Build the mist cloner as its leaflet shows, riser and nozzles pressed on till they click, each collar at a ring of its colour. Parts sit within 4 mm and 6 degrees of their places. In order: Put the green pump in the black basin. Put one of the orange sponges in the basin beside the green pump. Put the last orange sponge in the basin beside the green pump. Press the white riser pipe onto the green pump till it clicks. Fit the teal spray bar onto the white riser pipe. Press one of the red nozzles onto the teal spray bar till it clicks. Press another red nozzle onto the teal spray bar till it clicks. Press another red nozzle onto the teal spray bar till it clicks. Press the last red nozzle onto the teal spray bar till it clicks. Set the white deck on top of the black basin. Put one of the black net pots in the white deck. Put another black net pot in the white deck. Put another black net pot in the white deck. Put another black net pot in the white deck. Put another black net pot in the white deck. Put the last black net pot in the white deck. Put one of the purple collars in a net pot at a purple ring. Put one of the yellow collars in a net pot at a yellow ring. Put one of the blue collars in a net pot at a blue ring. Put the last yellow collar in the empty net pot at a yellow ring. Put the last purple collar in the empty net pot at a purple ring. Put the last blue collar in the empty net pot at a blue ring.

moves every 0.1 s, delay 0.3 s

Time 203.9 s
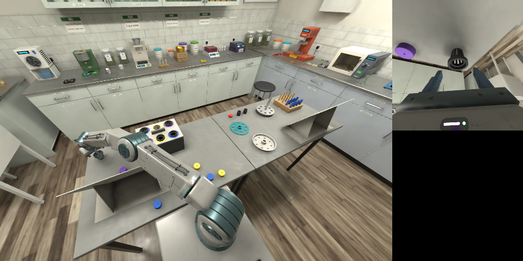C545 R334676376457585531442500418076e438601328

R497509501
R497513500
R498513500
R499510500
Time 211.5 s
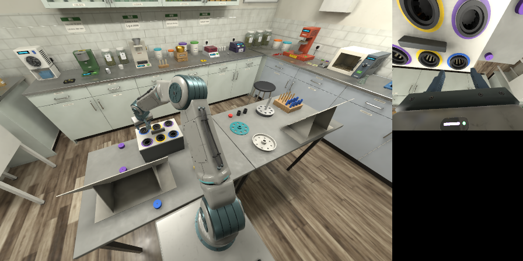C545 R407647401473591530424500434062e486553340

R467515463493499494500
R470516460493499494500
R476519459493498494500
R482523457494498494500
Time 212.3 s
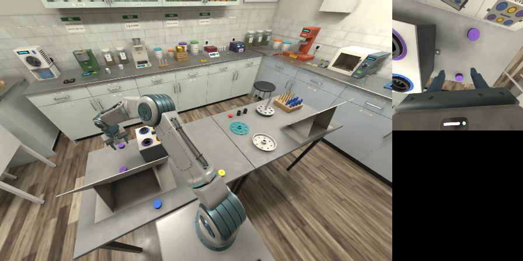C545 R382661369490599511427500431062e462566335

R504532478496499496500
R503529486497499497500
R502523493498500498500
R502517497
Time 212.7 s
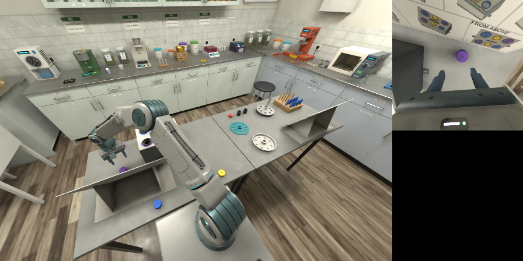C545 R383672355496600504428500430062e459569335

R500510498499500500500
R500504499
hold
hold
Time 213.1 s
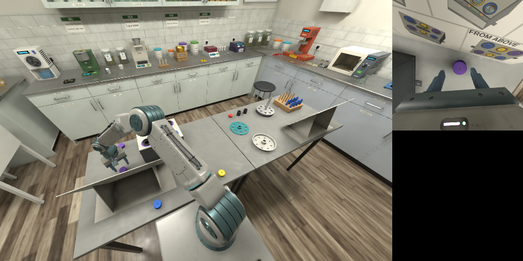C545 R384683351500600500428500430062e455575336

hold
R498505500
R496510500
R496514500
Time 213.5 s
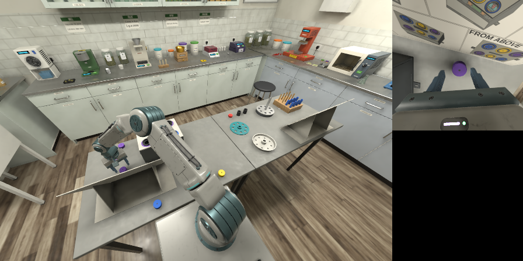C545 R384684351500600500429500430062e455575336

R498514500
R500512500
R500508500
R500504500
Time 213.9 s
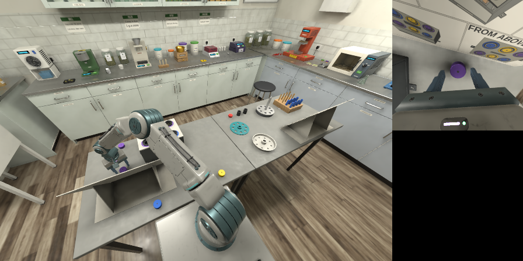C545 R382688351500600500429500430062e454578336

R500501500
hold
R500500500500500499472
hold
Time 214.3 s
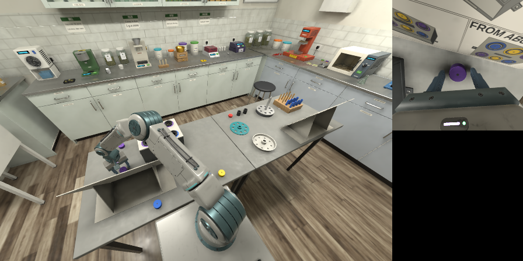C545 R382691351500600500429500430062e452580337

hold
hold
hold
R500499500500500501493
R500499500500500501504
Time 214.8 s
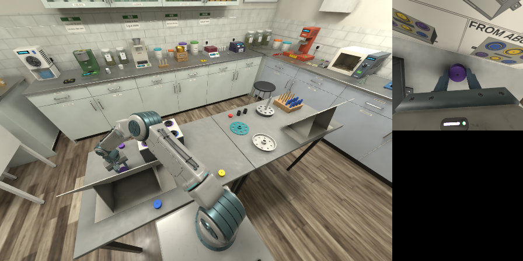C545 R382691351501600500429500430040e452581336

hold
hold
hold
hold
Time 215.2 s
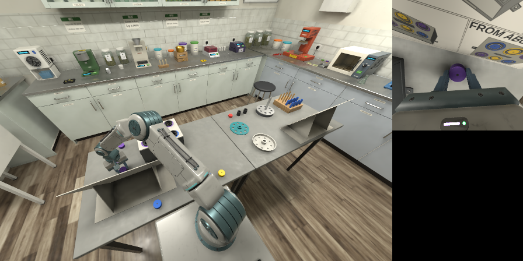C545 R382691351500600500429500430040e452580337

R500492500
R500482500
R500468500
R502459500e512478498
R505451503e517474498
R509448507500501499500e519472497
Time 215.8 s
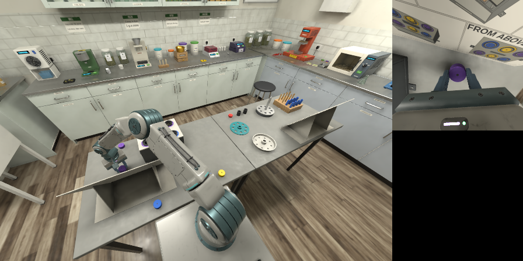C545 R382684351500600500429500430040e454576336

R517450514500502499500
R524456519500502500500
R533465525500502500500
R537472529500503500500
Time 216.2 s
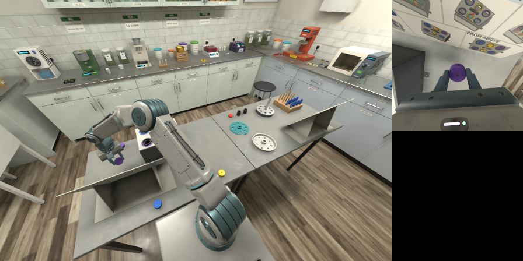C545 R385665353500600500428500431040e460567335

R540480531
R542485532499502499500
R541488532500502499500
R537492529500502499500e526494508
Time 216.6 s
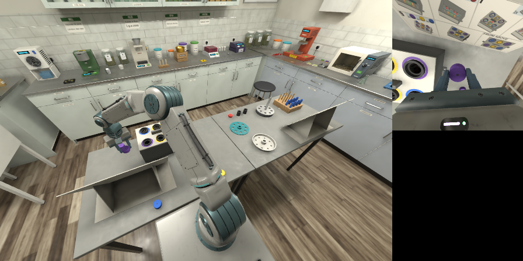C545 R399651364499600501426500433040e472556335

R530497524
R524504519500501500500
R514508511
R506510505
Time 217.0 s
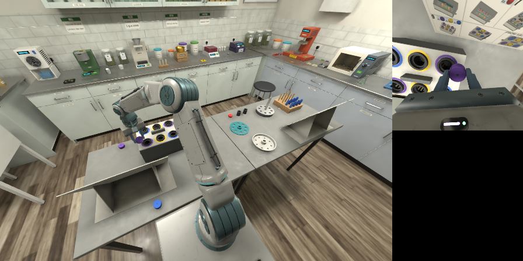C545 R415647376500600500424500435040e484551338

R502507501
R500503500
hold
hold
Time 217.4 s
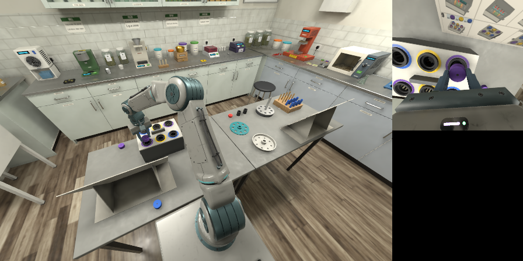C545 R420650381500600500423500436040e488552340

hold
R500502500
R500504500
R500506500
R501506500
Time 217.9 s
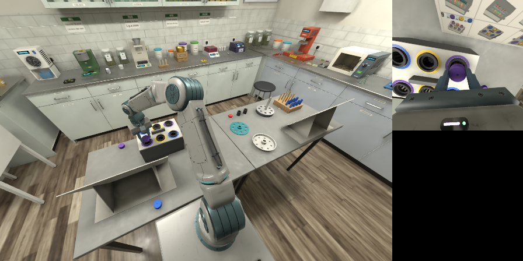C545 R420650381500600500423500436040e488552340

R501506499
R500506500
R500506500
R500505500
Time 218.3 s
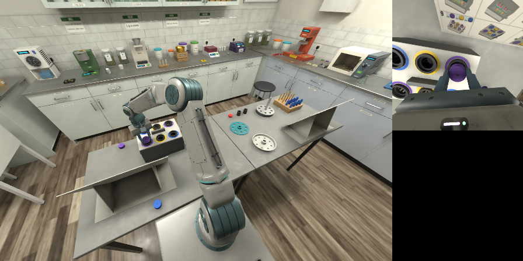C545 R420653381500600500423500436040e488553341

R500505500
R500504500
hold
hold
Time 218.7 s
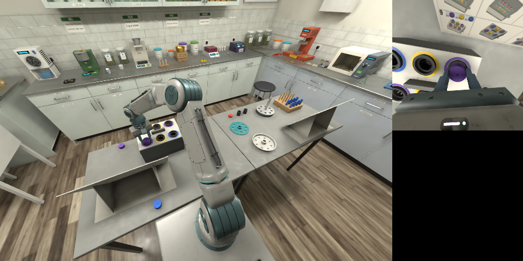C545 R420655380500600500423500436040e487554342

hold
R500499500500500500514
R500500500500500500511
hold
hold
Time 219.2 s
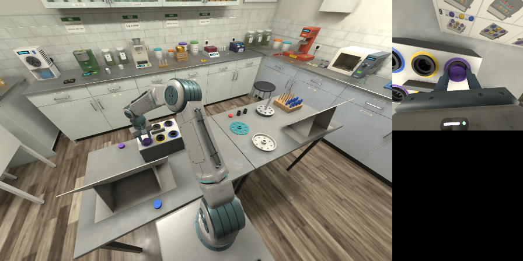C545 R420656381500600500423500436040e487554342

R500497500
R500489500
R505482499500500500511
R517478495499500499500
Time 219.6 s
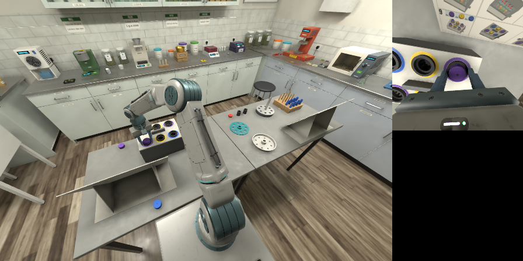C545 R420656380500600500423500436051e487554342

R530481491498499498500
R542492488497499498500
R549504486497499497500
R552513485496499497500
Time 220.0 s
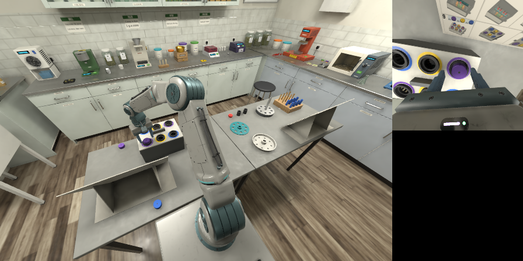C545 R425648379501600500424500436062e492548338

R551516485496498497500e525491496
R550518486496498497500e523494497
R550518486496499496500e520495496
R550518485496499496500
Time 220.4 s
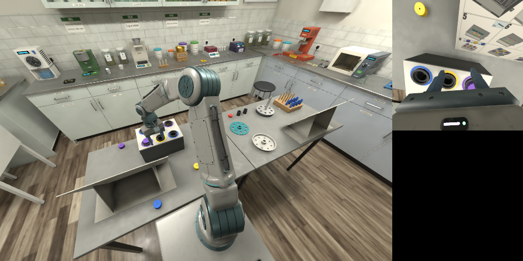C545 R445651373505600495425500434062e503542334

R549518485496498496500
R550519485496498496500
R549520486496499497500
R548521486496499497500
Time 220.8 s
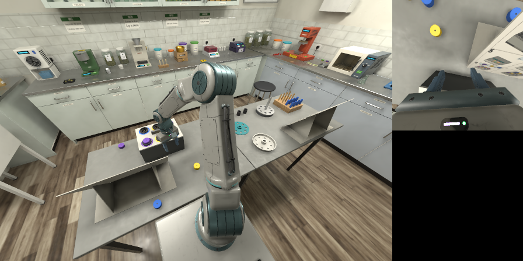C545 R464657368509599490426500433062e510540333

R546523487497499497500
R541525488497499497500
R533526490498499497500
R523525493498499498500
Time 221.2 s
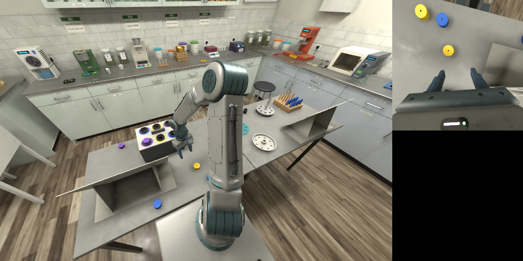C545 R487667361514598484428500431062e517540333

R514523496e503513516
R507518498e501511513
R502512499500500499500e498508509
hold
